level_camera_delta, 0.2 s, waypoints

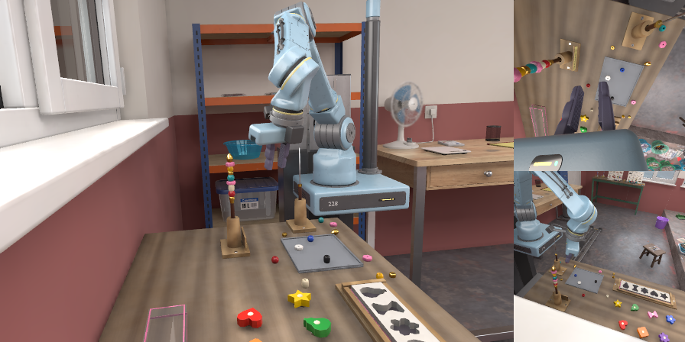R 45 137 801, -15 96 24, 84 0 54, 24. Camera 330, -1 19 98, 100 4 0

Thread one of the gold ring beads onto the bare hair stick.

R513559470507487505500
